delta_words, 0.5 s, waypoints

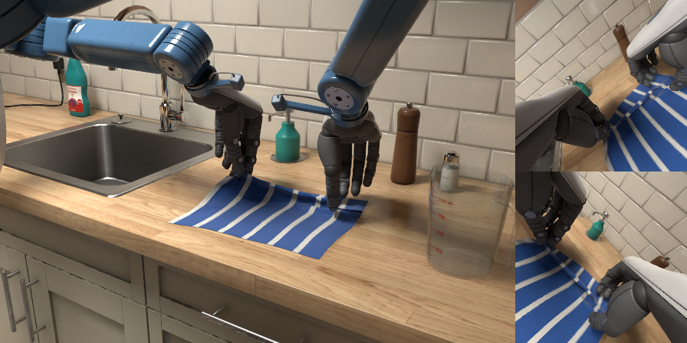R 148 400 997, 0 100 1, 20 -1 98, 45, tips 21 33 176, 30 100 178, 6 99 178, -18 100 173, -39 103 155. L -36 369 1075, 2 100 2, -58 2 -81, 0, tips 23 -61 177, 32 -77 180, 7 -72 179, -18 -70 173, -39 -73 155. Camera 1347, 0 33 94, 100 0 0

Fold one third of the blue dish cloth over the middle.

R right 1 down 19 tipaway 0 close 1t500500500i500500500m500500500r500500500l500500500 L right 0t504461480i495528488m500514493r500500500l500500500
